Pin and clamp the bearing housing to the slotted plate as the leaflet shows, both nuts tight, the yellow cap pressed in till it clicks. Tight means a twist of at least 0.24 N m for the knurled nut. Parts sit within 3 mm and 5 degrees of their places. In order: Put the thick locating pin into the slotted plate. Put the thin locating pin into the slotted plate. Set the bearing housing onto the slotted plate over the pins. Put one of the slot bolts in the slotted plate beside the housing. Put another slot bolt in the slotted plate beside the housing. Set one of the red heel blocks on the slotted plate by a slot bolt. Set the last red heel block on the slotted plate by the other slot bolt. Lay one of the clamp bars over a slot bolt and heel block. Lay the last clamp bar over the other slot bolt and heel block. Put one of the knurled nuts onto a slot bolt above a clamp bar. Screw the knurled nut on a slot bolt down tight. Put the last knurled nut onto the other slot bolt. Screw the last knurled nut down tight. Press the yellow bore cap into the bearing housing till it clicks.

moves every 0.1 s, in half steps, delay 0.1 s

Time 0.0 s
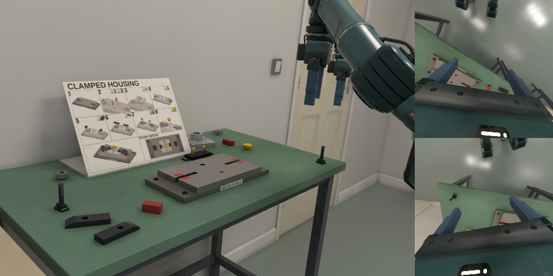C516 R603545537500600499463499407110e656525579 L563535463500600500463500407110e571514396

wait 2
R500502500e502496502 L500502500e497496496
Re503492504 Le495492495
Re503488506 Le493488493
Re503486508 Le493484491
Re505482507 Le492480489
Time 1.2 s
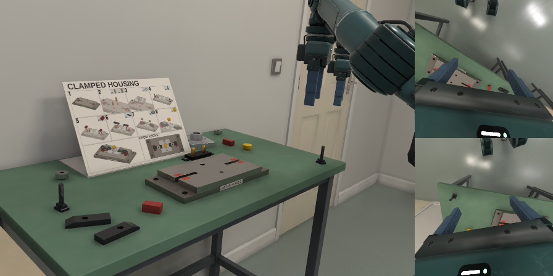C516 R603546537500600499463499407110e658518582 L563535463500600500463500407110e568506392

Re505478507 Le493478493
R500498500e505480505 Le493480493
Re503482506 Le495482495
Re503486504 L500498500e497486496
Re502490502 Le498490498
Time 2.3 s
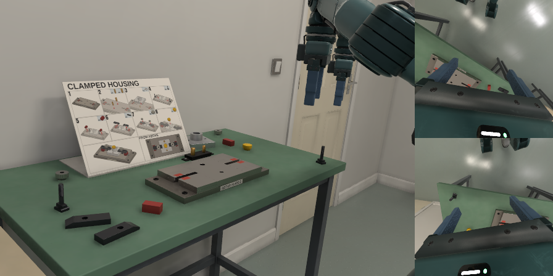C516 R603546537500600499463499407110e660511584 L563535463500600500463500407110e566500390

B513504491
B524508484
B534511477
B544514472
B551515467
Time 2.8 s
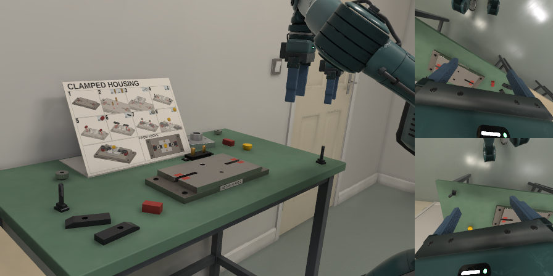C516 R596545541500600499458499409110e656511585 L552535469500600500458500409110e554500395

B558517462
B562518459
B566519456
R498500500 B566519456
B566519456
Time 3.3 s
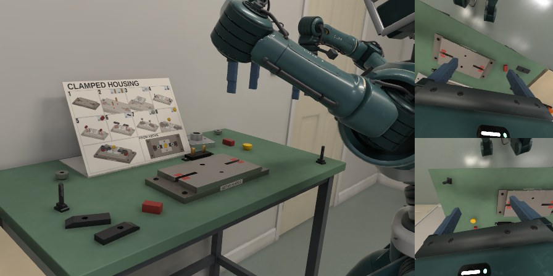C516 R577545555500600499446499416110e643511589 L522535490500600500446500416110e515500415

B563518458
B560518460
B553516465
B546514469
B538511474
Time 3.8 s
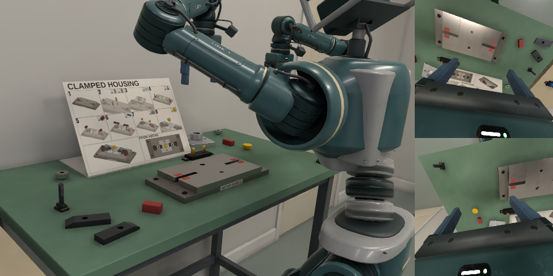C516 R560546571500600499434499425110e629511595 L496535515500600500434500425110e477500442

B528509481
B518506488
B508503495
hold
hold
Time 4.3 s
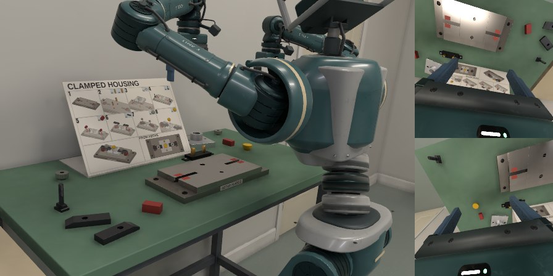C516 R554546577500600499430499428110e624511599 L488535524500600500430500428110e463500455

hold
hold
R505506505500506500500 L499508508500500500460
R512514514500512500500 L503518518500498500460
R524530527500524500500 L505534534500496500460
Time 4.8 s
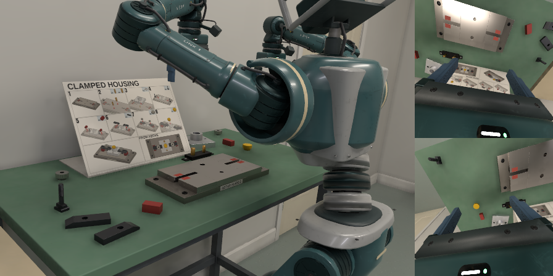C516 R555546577500600499428499430110e625511598 L489536525500600500430500428105e463500456

R532542540500534500500 L505550550500496500460
R539554549500544500500 L507568560500494500460
R544564552500548500500 L507580566500494500460
R546568552500548500500 L508586568500494500463
R546570552500548500500 L508586568500494500500e512530559
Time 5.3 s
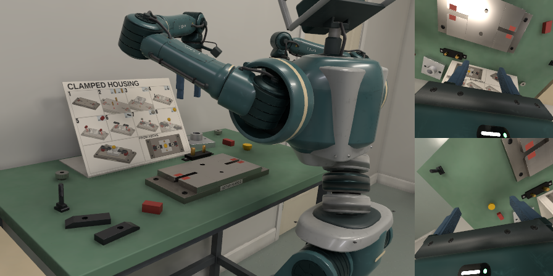C516 R565560589500600500409500459110e637519597 L490552539500600500434500425060e464505467

R546568552500548500500 L507584566500494500500
R546566552500548500500 L505586566502492500500
R544560550500546500500 L507588566502492500500
R537550545500540502500 L507586566500494502500
R527532533502528500500 L507584566500494502500
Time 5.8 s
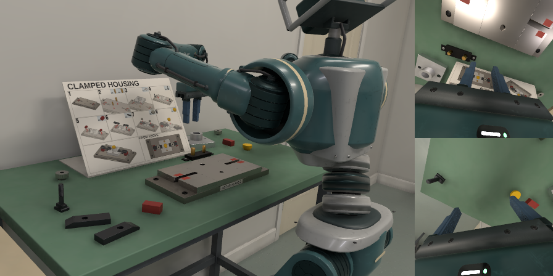C516 R577577602500600499400500501110e651529592 L493575556500600499439500421037e468515483

R517520522502518500500 L506584568502494500500
L505574562502494500500
R503504504500502500500 L506560556502494500500
R500500500 L506540540
L501526524
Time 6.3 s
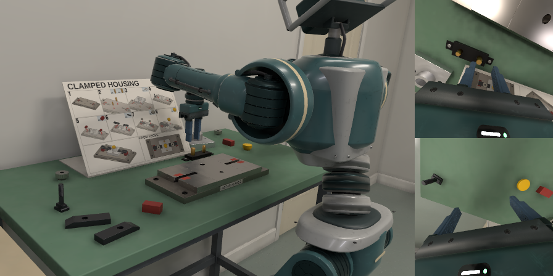C516 R580581606499600500401499512110e654531590 L495594572501600499443500418037e477527498

L500510512
L501504504500498500500
hold
L500498500500500500500
hold
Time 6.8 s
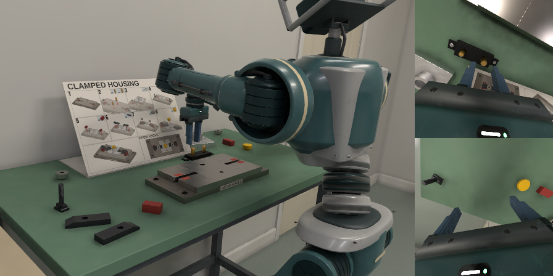C516 R580581606500600500401500512110e654531590 L495596574500600500444500417037e480530501

L500500500
L500512500
L502526500
L502532500
L500530500
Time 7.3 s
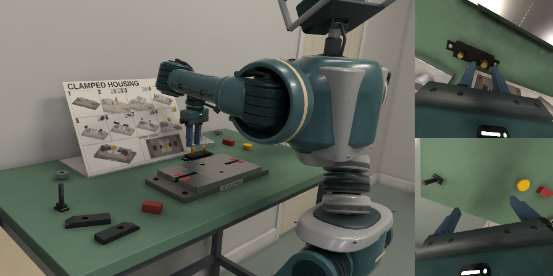C516 R580581606500600500401500512110e654531590 L495599574500600500443500418037e480531501

L500524500
L500518500
L500510500
hold
hold
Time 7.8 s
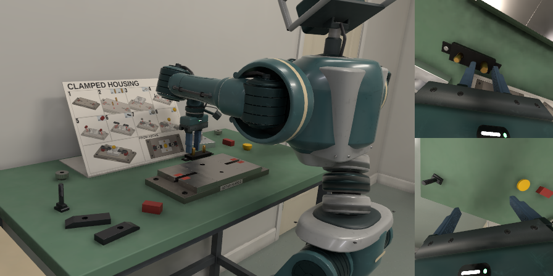C516 R580581606500600500401500512110e654531590 L495604574500600500443500418037e481534501

L500500500500500502464
hold
L500500500500500500500
hold
hold
hold
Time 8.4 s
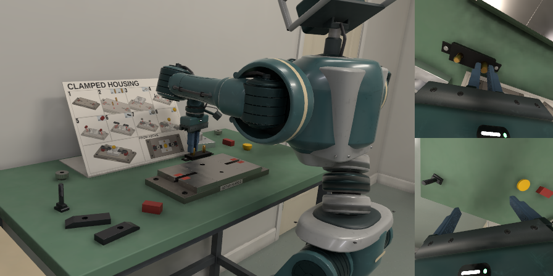C516 R580581606500600500401500512110e654531590 L495604574500600500443500418016e481534501

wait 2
L500490500
L502476498
L502456498
L501442494
L505446477
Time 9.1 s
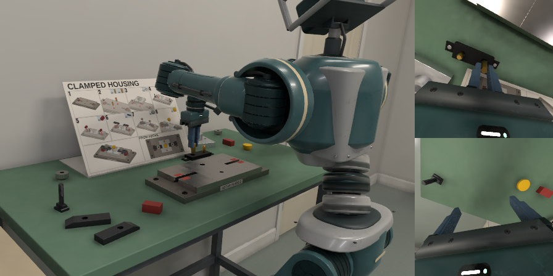C516 R580581606500600500401500512110e654531590 L495597574500600500443500417015e480532501

L510460458
L515478433e458466449
L518490415e453470438
L520498402
L522500400
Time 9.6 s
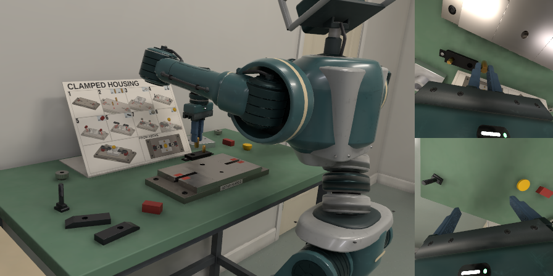C516 R580581606499600500401500512110e654531590 L499590558500600500443500418015e471523490

L522502402
L521502408
L516508427
L511516450
L506520475
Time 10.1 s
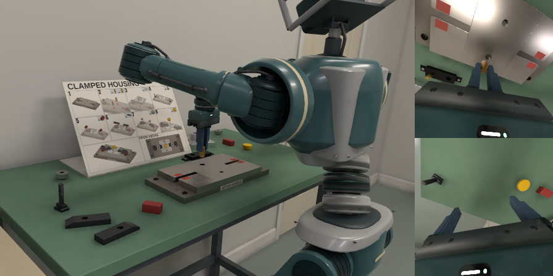C516 R580581606500600500401500512110e654531590 L503591535500600500443500418015e462521474

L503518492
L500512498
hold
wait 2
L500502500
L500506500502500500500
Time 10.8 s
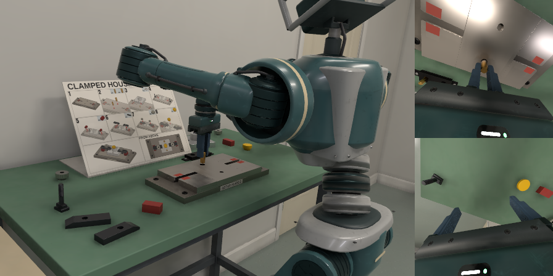C516 R580581606500600500401500512110e654531590 L504594533500600500443500418015e461522473

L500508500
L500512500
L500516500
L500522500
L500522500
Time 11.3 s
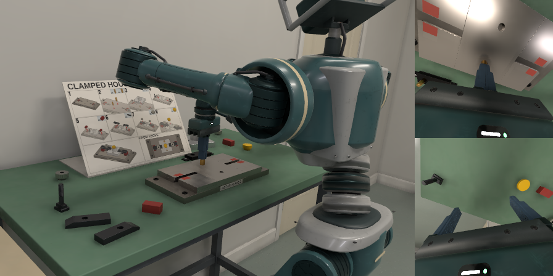C516 R580581606500600500401500512110e654531590 L504597533500600500443501418000e461524473

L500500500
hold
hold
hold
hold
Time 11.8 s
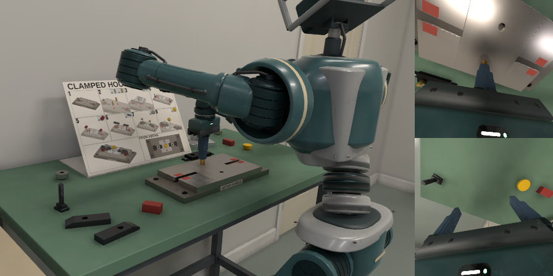C516 R580581606500600500401500512110e654531590 L504597533500600500443500418000e461524473

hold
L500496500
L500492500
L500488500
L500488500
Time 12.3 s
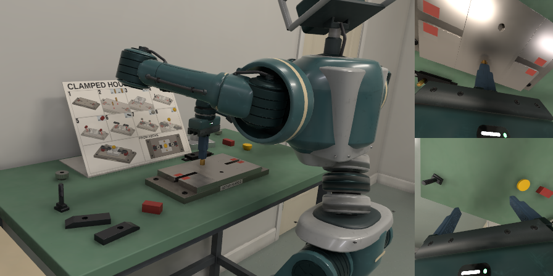C516 R580581606500600500401500512110e654531590 L504596533500600500443501418000e461523473

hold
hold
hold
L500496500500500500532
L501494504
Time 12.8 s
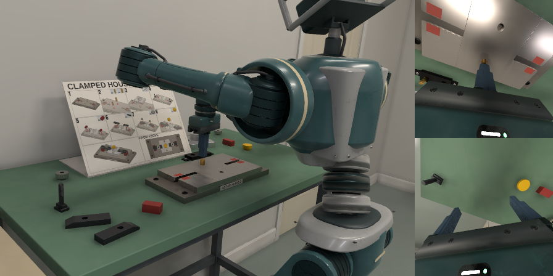C516 R580581606500600500401500512110e654531590 L504594533500600500443501418000e461523472

L501496520
L500500540
L501500566
L502500587
L503500603
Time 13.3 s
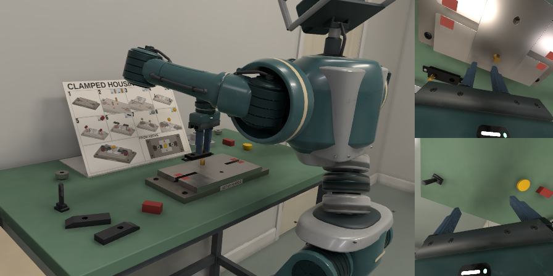C516 R580581606500600500401500512110e654531590 L504594544500600500443500418032e464523479

L501500609500500500500
L501502607
L501502607
L501506603
L501510589
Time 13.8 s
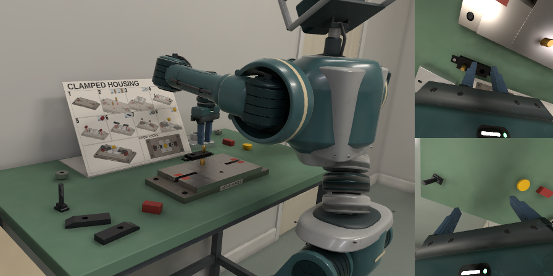C516 R580581606500600500401500512110e654531590 L505594571501600499444500417032e478528499

L501510564
L500506540
L499502520
hold
L500500500500500500500
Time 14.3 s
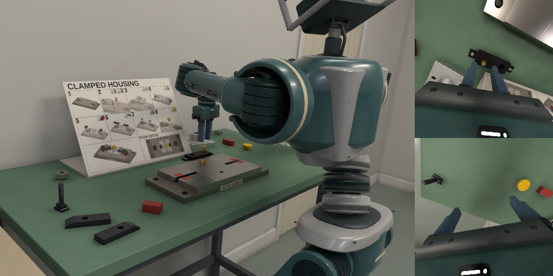C516 R580581606500600500401500512110e654531590 L505596584500600500444500417032e492532510

L500500500
hold
hold
L500514500
L500526500
L500534500
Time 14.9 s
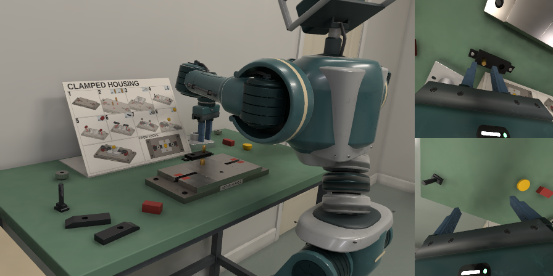C516 R580581606500600500401500512110e654531590 L505596584501600500444500417032e493533510

L500530500
L500526500
L500518500
L500510500
hold
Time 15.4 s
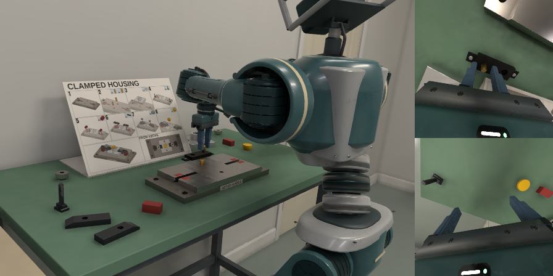C516 R580581606500600500401500512110e654531590 L505604584501600500444500417032e493537510

hold
L500500500500500500468
hold
hold
hold
hold
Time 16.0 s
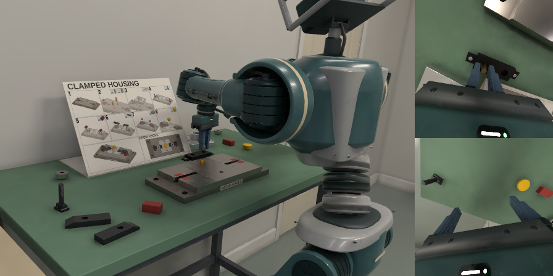C516 R580581606500600500401500512110e654531590 L505604584500600500444500417014e493537510

hold
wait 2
L500490500
L500476500
L500454498
L501442492
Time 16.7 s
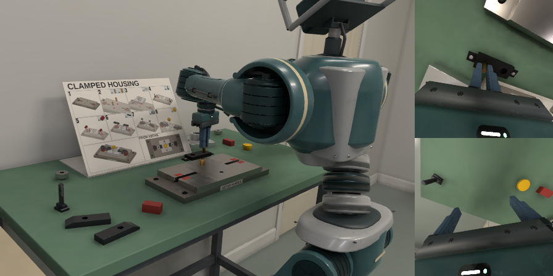C516 R580581606500600500401500512110e654531590 L505601584500600500443500418011e493536510

L505446475
L509462452
L516478427
L521492408e433472439
L524498398e439474438
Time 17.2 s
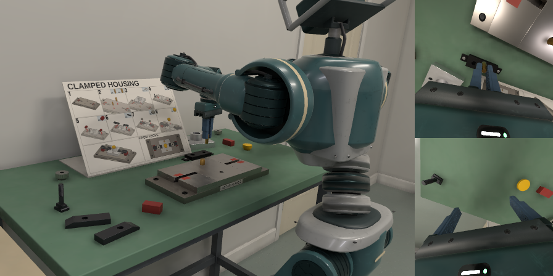C516 R580581606500600500401500512110e654531590 L508590572500600500443500418011e483527503

L523502394e445480437
L523502394e453482440
L523502394
L523500394
L523502394
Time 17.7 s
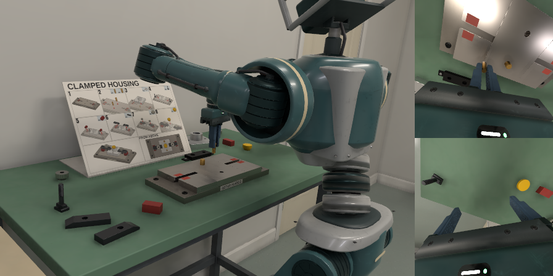C516 R580581606499600500401500512110e654530590 L513590544500600500443500418011e469521487

L522502400
L521502406
L517508423
L512516446
L506520471
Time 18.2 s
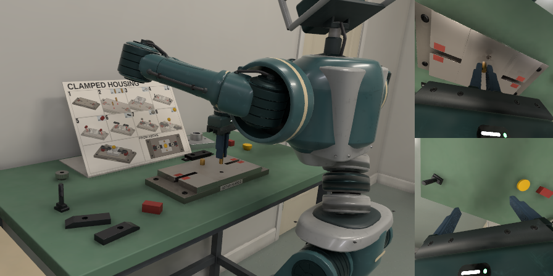C516 R580581606500600500401500512110e654530590 L518591521501600500444500417011e462520473

L503518490500500500500
L500512498
hold
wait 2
L500502502
L500506502500500502500
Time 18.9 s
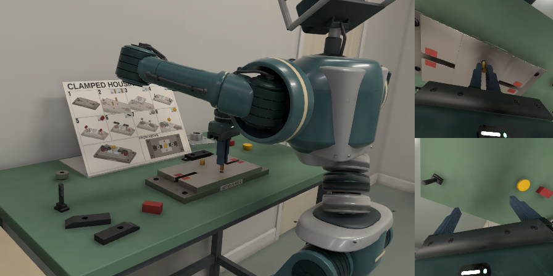C516 R580581606500600500401500512110e654530590 L519595519501600500443500418011e461522472

L500510500
L500512500
L500516500
L500520500e501506504
L500520500e501504504
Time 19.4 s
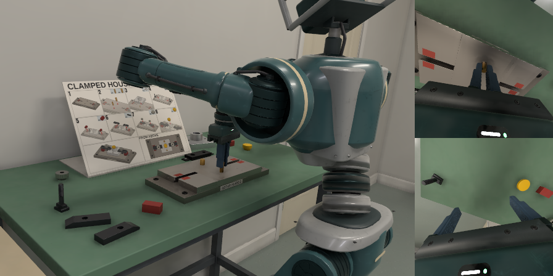C516 R580581606500600500401500512110e654530590 L519597519500600500443500418011e461523473

L500516500
L500510500
hold
hold
L500502500500500500515
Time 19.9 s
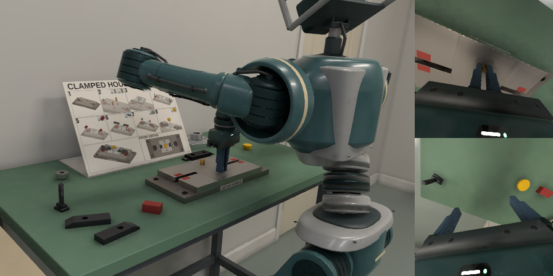C516 R580581606500600500401500512110e654530590 L519600519500600500443500418011e461524474

hold
hold
hold
L500500500
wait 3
R486500502500506500460 L500488500
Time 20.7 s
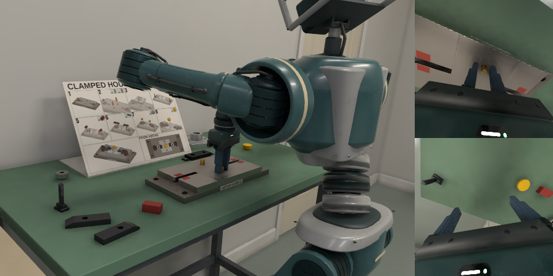C516 R580581606500600500401500512110e654530590 L519601519500600500443500418026e461524474

R470500504498514500500 L500474500
R443500508496528501500 L493450497
R419500510494540501500 L486430490500496500500
R399500513492548503500 L468424476500488500500
R391504514493552505500 L448432461500482500500
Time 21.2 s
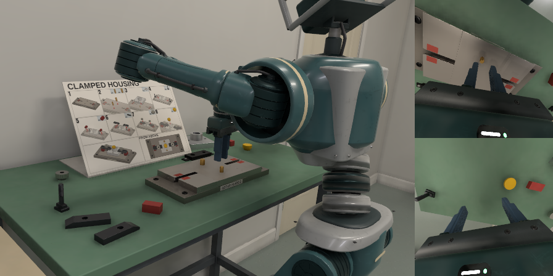C516 R567581608499600497406500535073e644528596 L517589517500600500445500416026e461519470

R387508514493554505500 L430454445500476498500
R387514514495554505500e404492520 L418476437498472498500e485498381
R387518514495554505500e403494512 L411490432498468500500e492508374
R387522516495552507500 L411496430500468500500e502518372
R387524518495552509500 L411500430500468500500e511524377
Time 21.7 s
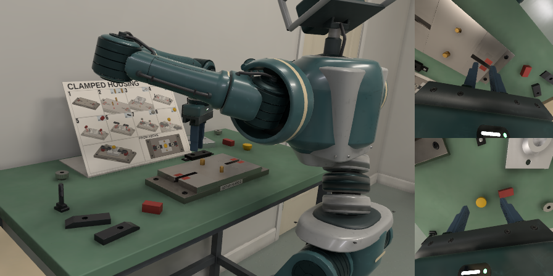C516 R537584612492599492434501575070e618526602 L496580502500600500467500406026e456516442

R387526518497554508500 L411502432498470500500
R387526518497554508500 L409502432498470502500
R389524518497552508500 L411500432498468502500
R395520517499550508500 L411500432500468500500
R405516516501546508500 L412500434500470500500
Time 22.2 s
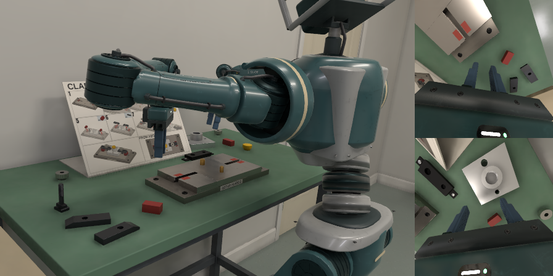C516 R508591617483598495476501597070e592529600 L473580485500600500495500400026e462524412

R429512514501534506500 L411500432498470500500
R455508510501522504500 L411500432498468502500
R481504507 L416500437500470502500
R494500503 L425500444500474500500
L444500460498482500500
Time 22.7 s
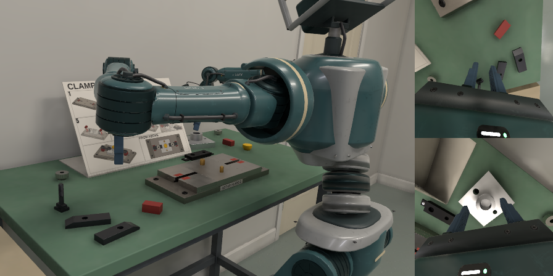C516 R495593619479598499498501600070e577532595 L450580468500600501522500403026e470531396

L466500475498488502500
L484500490
L495500497500498500500
hold
hold
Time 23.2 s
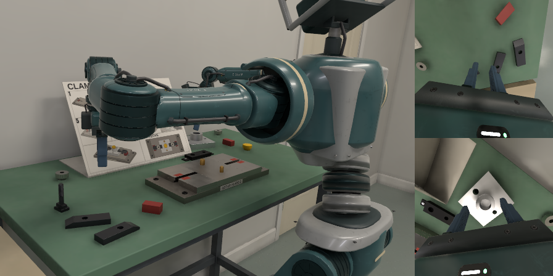C516 R495593619479598499497500600070e577532595 L443580463500600500530500405026e472532393

R502516502
R505534503502500502500
R505544503
R502540500
R500532500
